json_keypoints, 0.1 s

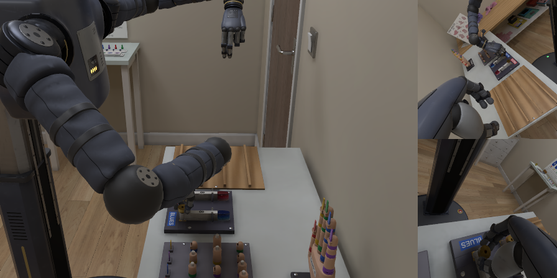R 329 -56 47, 0 -1 -100, -72 69 0, 16, tips 14 31 124, 24 62 125, 6 62 126, -10 42 57, -22 41 51. L 428 401 334, 0 0 -100, 0 100 0, 30, tips 15 -24 124, 24 -69 125, 7 -69 125, -10 -40 66, -21 -39 60. Camera 449 -951 699, -5 89 -45, 100 6 0
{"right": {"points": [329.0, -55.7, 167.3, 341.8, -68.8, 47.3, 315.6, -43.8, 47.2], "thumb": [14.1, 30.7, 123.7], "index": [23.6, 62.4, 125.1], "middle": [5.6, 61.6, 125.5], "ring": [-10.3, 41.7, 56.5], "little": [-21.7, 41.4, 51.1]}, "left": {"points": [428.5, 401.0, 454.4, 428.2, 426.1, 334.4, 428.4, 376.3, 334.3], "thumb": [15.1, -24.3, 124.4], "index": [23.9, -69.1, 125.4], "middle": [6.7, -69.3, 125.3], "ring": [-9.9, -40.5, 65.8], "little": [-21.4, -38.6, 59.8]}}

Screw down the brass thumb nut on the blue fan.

{"right": {"points": [328.3, -56.4, 166.8, 331.5, -66.9, 46.8, 324.0, -46.5, 46.8], "thumb": [16.0, 43.9, 119.9], "index": [22.5, 56.4, 123.3], "middle": [5.6, 54.5, 122.6], "ring": [-10.2, 42.7, 55.6], "little": [-21.0, 40.6, 51.6]}, "left": {"points": [428.5, 400.6, 454.5, 428.2, 425.8, 334.6, 428.4, 376.2, 334.4], "thumb": [15.3, -24.4, 124.4], "middle": [6.7, -69.4, 125.3], "ring": [-10.0, -40.5, 65.5], "little": [-21.1, -38.6, 59.9]}}
